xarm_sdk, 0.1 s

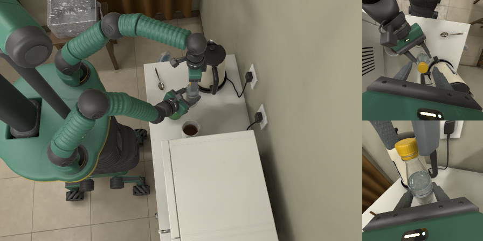R 584 72 113, 64 56 -53, 66 -75 0, 57. L 582 69 239, 0 0 -100, 7 100 0, 64. Base. Camera 479 -532 1358, 3 36 -93, 100 -8 0
right.set_servo_cartesian([583.7, 71.7, 113.1, -179.5, -58.1, 40.7])
right.set_gripper_position(439)
left.set_servo_cartesian([581.8, 68.9, 238.7, -180.0, -0.1, 176.3])
left.set_gripper_position(491)
base.move(0.0, 0.0, 0.0)

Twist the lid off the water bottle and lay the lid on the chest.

right.set_servo_cartesian([583.2, 71.5, 114.1, -179.5, -58.2, 40.7])
right.set_gripper_position(396)
left.set_servo_cartesian([581.5, 69.0, 238.8, -180.0, -0.1, 176.3])
base.move(0.0, 0.2, 0.0)
